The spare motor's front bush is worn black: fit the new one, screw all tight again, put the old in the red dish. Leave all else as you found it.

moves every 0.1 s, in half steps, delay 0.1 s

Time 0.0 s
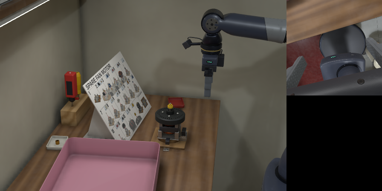C524 R554657596500600500520500598110e637597579

hold
R502496501
R502486501e500486500
R500472500e500472500
R500462500e500462500
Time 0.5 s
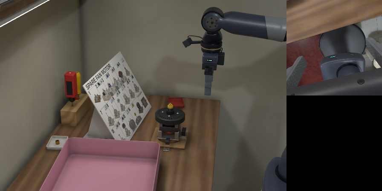C524 R554653596500600500520499598110e638594579

R502452501e500460500
R501448503e500458500
R499454502e500458500
R500460500e500458500
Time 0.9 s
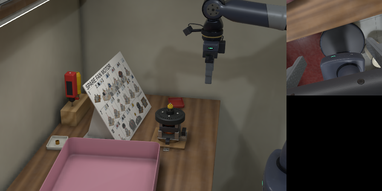C524 R554643596500600500520500598110e637586579

R502460501e500458500
R502458501e500458500
R502460501e500460500
R500460500e500460500
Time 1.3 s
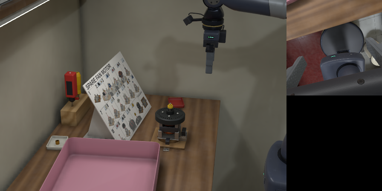C524 R554634596500600500520499598110e637576579

R500462500e500460500
R502458501e500460500
R502460501e500460500
R501460503e500460500
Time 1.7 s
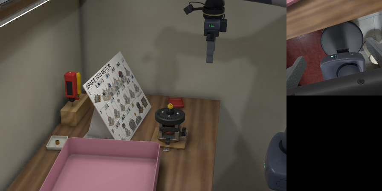C524 R554624596500600500520499598110e638568579

R501464503e500460500
R502472501e500460500
R500488500e500478500
hold
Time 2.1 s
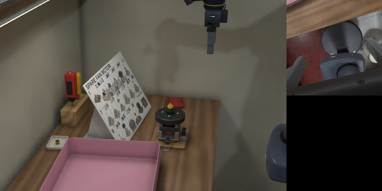C524 R554620596500600500520500598110e637560579

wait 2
R502498501
hold
B506500500
B518500500
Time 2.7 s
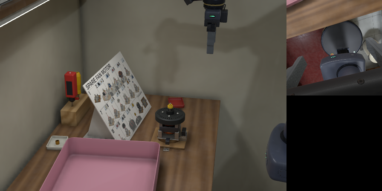C524 R554620596500600500520499598110e637561579

B534500500
B547500500
B554500500
B557500500
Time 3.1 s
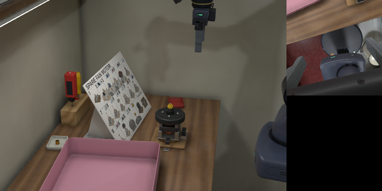C524 R539620601500600500520499598110e619561585

B556500500
B551500500
B541500500
B528500500
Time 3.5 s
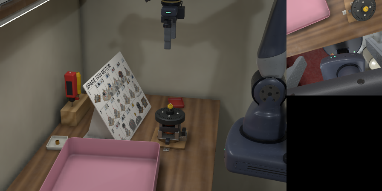C524 R515620610501600500520500598110e599561593

B513500500
hold
hold
hold
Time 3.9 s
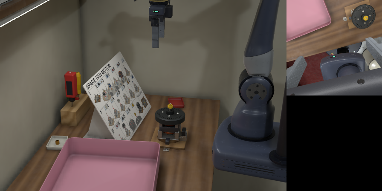C524 R513620611500600500520500598110e596561594

hold
hold
hold
R482512500499486497460
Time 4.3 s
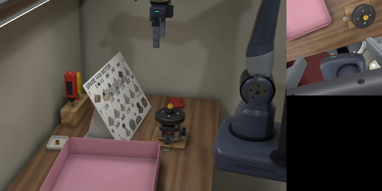C524 R512620611500600500520499598110e596561594

R462526498498472495460
R452534497498466495460
R454532498500466496460
R454532498500466496460
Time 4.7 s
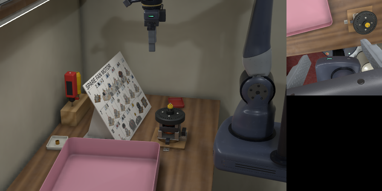C524 R504625610504600500501500600084e584561596

R454534498500466496460
R454534498500464496460
R453532500501464494464
R454532501503466495500
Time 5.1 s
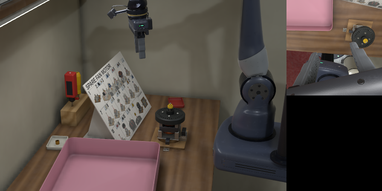C524 R493634610509600502471500596044e571564597

R455534499502466496500
R455532499502466496500
R453532500503466495500
R454532501503466495500
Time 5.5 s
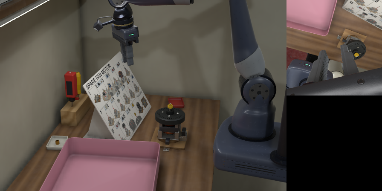C524 R484640609511599506450500587026e559568597

R454532501504466497500
R453532500504464497500
R454532498505464496500
R454532501505466496500
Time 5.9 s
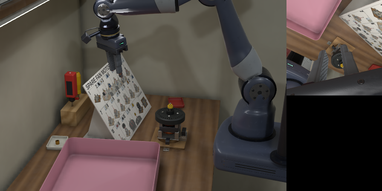C524 R472649609513598513427501568026e548574597

R454532501505466498500
R454532501505466498500
R453532500505466498500
R453532500505466498500
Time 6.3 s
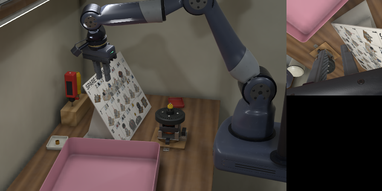C524 R461656609511597519412500547026e538581595

R451532499505466498500
R453530500504466500500
R453530500504466500500
R453532502506466501500
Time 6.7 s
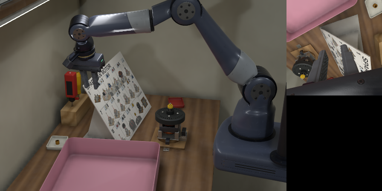C524 R451662609507597525403500526026e530588594

R453534502506464501500
R452534504506464501500
R454534505506466501500
R458538507506466501500
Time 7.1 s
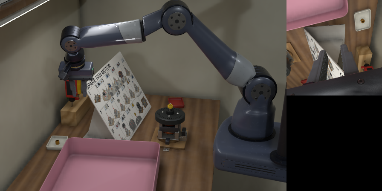C524 R441670609500595530400500499026e523596593

R459540510506466501500
R461540513505466503500
R464542517505466503500
R469544520505466503500
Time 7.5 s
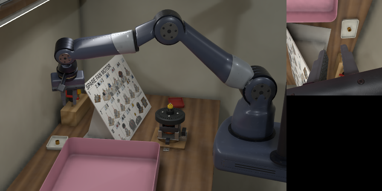C524 R431679611491594533404500474026e518603593

R471546521505466503500
R475544525504466505500
R481546528504466505500
R485550533505470503500
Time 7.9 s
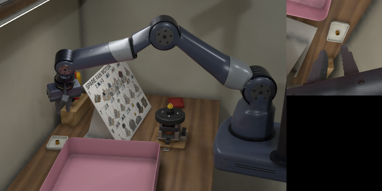C524 R424691617480592533415500447026e516607596

R487554536504478502500
R486566544501488503500
R484576551
R483582550
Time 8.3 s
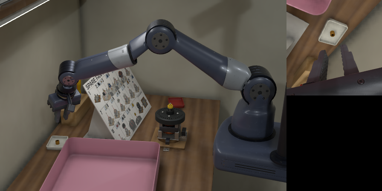C524 R421706626475592532421500438026e512615601

R483578545
R486562535
R491542525
R498518512
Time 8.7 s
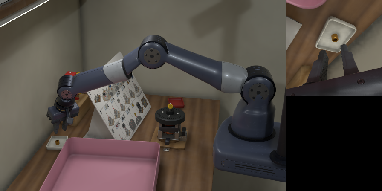C524 R418719633476592532421500439026e508628605

hold
hold
hold
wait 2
R504496500
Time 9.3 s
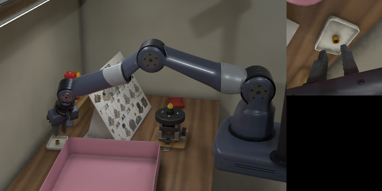C524 R417721634475592532421500438026e508629605

hold
hold
hold
R496514503
R491530504
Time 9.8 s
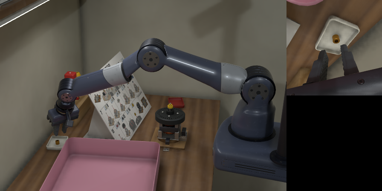C524 R417720634475591532421500438026e508630605

R490538506
R491534509502500501500
R493530510
R495524509
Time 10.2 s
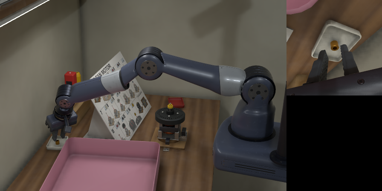C524 R415729635475591532421501438026e506639606

R497512505
hold
hold
R504496502500500500474
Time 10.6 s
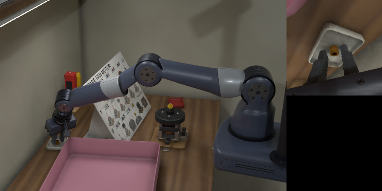C524 R414731636475591532421500438026e505642606

hold
R502498501
hold
hold
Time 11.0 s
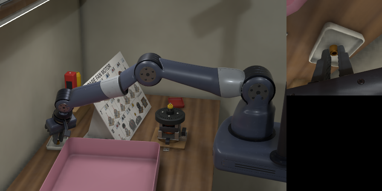C524 R414731636475591533421501438015e505642606

hold
R505488496
R510474490
R513456484
R516446479
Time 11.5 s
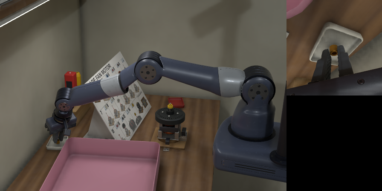C524 R415728635475591533421501439015e506635605

R520428467
R522418455
R518416440
R515424429498502499500
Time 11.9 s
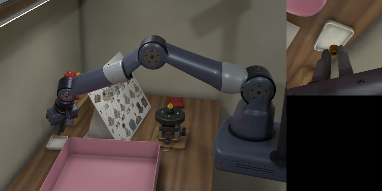C524 R419713627475591533421500438015e510619600

R515432429498512499500
R519438435500524500500
R530444439500532500500
R543448441500536500500
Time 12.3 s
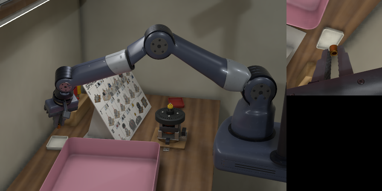C524 R423697610480591536413500451015e514611591

R559460448500536500500
R572470454500536500500
R581478462498536499500
R587486469499534497500
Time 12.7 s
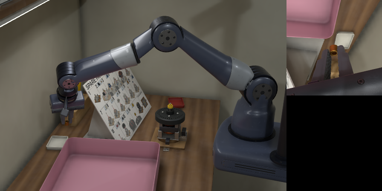C524 R435690600488591539404500473015e520601585

R589490473501536498500
R591492474500536500500
R590492475498536499500
R589490473498536499500
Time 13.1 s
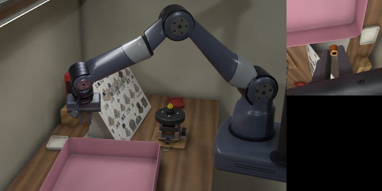C524 R454689594499591541400500499015e528591582

R589490473500536500500
R589490473500534500500
R589492473498534499500
R590492471499536497500
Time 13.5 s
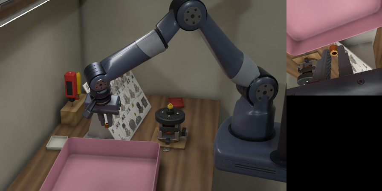C524 R475687587511591539404499528015e537583580

R590492471499536497500
R587490472500536500500
R578492476500532500500
R562494481498524499500
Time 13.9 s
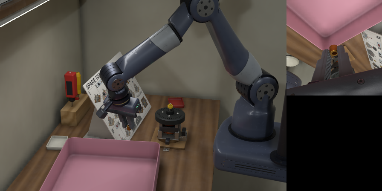C524 R492685581520591536413499550015e545577579

R535496489498514499500
hold
hold
hold
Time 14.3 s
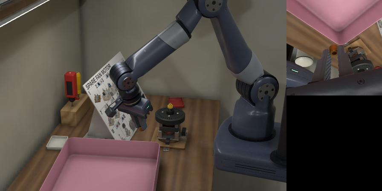C524 R498685579523591533418500558015e547576579

hold
hold
hold
R501500503
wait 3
B500497500
B502487500
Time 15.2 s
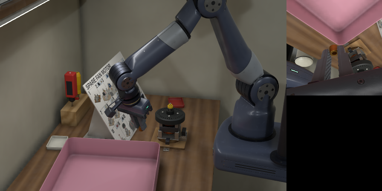C524 R498685579523591533418500557015e547576579

B504473500
B505461500
B506450500
B508444500
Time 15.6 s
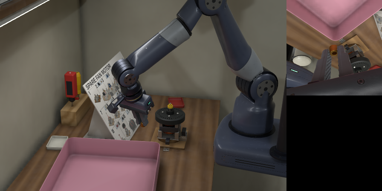C524 R500685592523591533418500557015e550576595

B509440500
B508440500
B507444500
B506452499
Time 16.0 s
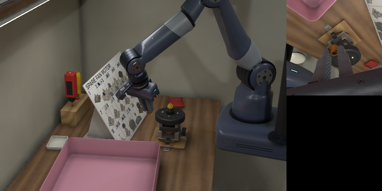C524 R506685618523591533418500557015e555576620

B506461499
B504473500
B502486500
hold
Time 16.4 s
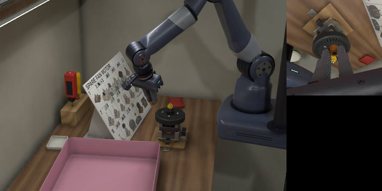C524 R509685633523592533418500557015e558576633

hold
hold
hold
R523512492500504500500
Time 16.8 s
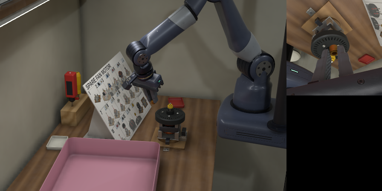C524 R509685633523591533418500558015e558576632

R543528480500508500500
R563542468500514500500
R575550461500518500500
R583556458500522500500
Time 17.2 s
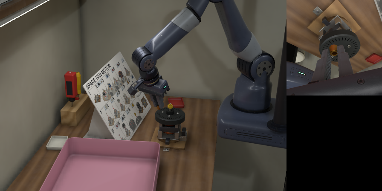C524 R519692628526591532423500564015e559576629

R582556457497526501500
R582556457497526501500
R582558457498526499500
R575560461498524499500
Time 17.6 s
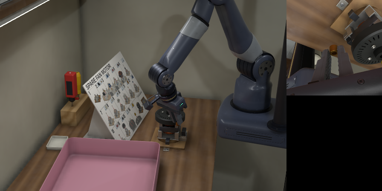C524 R537704618531591526436500577015e558579622

R563564468500520500500
R543572478500518500500
R525580486498514499500
R512576495498508499500
